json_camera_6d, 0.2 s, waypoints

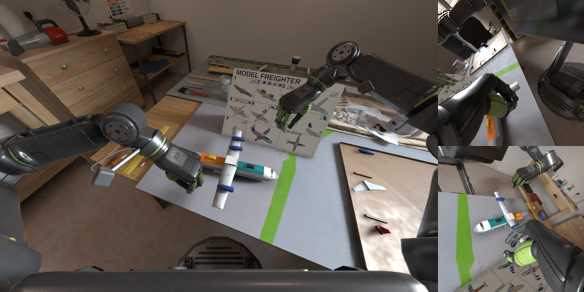R 237 -68 508, 0 65 76, -94 25 -21, 13, tips 15 33 125, 24 61 126, 6 61 125, -10 40 66, -21 39 60. L -84 114 406, 1 65 76, -97 -19 17, 0, tips 15 -42 123, 24 -50 125, 6 -50 124, -10 -42 60, -21 -41 54. Base. Head 0 49. Camera 533, 0 -65 -76
{"right": {"position": [0.237, -0.068, 0.508], "rotation": [0.331, 0.714, -0.617, -0.944, 0.252, -0.214], "gripper": 0.013, "thumb": [0.015, 0.033, 0.125], "index": [0.024, 0.061, 0.126], "middle": [0.006, 0.061, 0.125], "ring": [-0.010, 0.040, 0.066], "little": [-0.021, 0.039, 0.060]}, "left": {"position": [-0.084, 0.114, 0.406], "rotation": [-0.254, 0.735, -0.629, -0.967, -0.189, 0.170], "gripper": 0.000, "thumb": [0.015, -0.042, 0.123], "index": [0.024, -0.050, 0.125], "middle": [0.006, -0.050, 0.124], "ring": [-0.010, -0.042, 0.060], "little": [-0.021, -0.041, 0.054]}, "base": [0.000, 0.000, 0.000], "head": [-0.001, 0.860]}

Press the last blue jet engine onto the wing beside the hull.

{"right": {"position": [0.294, -0.070, 0.510], "rotation": [0.032, 0.756, -0.654, -0.999, 0.025, -0.020], "gripper": 0.013, "thumb": [0.015, 0.033, 0.125], "index": [0.023, 0.060, 0.125], "middle": [0.006, 0.061, 0.126], "ring": [-0.010, 0.040, 0.066], "little": [-0.022, 0.039, 0.059]}, "left": {"position": [-0.084, 0.114, 0.406], "rotation": [-0.251, 0.736, -0.629, -0.968, -0.186, 0.168], "gripper": 0.001, "thumb": [0.015, -0.045, 0.122], "index": [0.023, -0.048, 0.124], "middle": [0.007, -0.049, 0.124], "ring": [-0.010, -0.042, 0.060], "little": [-0.021, -0.041, 0.054]}, "base": [0.000, -0.001, 0.000], "head": [-0.001, 0.860]}
